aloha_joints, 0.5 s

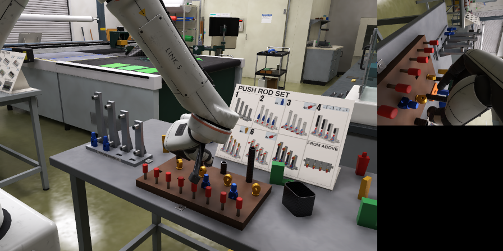R joints 38 27 118 -87 -71 1, 598 -148 92, 72 1 -69, 0 100 1, 26, tips 21 33 176, 21 100 178, 9 61 105, -14 57 94, -31 55 84. Torso joints 575. Base. Camera -53 -539 462, 79 51 -33, 55 -83 2
[0.657, 0.463, 2.058, -1.520, -1.238, 0.026, 0.19, 0.021, 0.033, 0.176, 0.021, 0.100, 0.178, 0.009, 0.061, 0.105, -0.014, 0.057, 0.094, -0.031, 0.055, 0.084, 0.575, 0.000, 0.000, 0.000]

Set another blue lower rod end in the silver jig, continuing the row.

[0.696, 0.495, 2.000, -1.552, -1.260, 0.054, 0.19, 0.021, 0.033, 0.176, 0.022, 0.099, 0.178, 0.009, 0.062, 0.106, -0.014, 0.057, 0.094, -0.030, 0.055, 0.084, 0.575, 0.000, 0.000, -0.001]
